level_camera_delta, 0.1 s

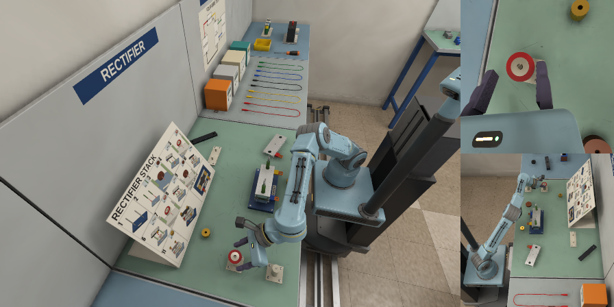R 5 728 285, -76 64 -7, -10 0 100, 60. Base. Camera 1684, -2 73 69, 100 3 0

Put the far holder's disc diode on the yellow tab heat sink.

R492507498 B500500500
